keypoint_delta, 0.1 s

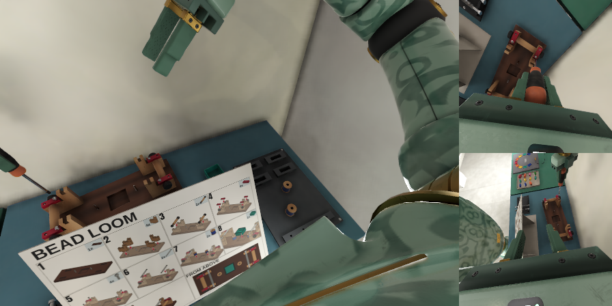R -105 140 296, -61 70 -36, -51 0 86, 44. L -493 351 266, 0 100 2, -78 -1 63, 29. Base. Head -31 50. Camera 607, 0 77 64, 100 0 0

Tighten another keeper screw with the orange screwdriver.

R501500500 L499511499506499492490499506 B500500500 E500500
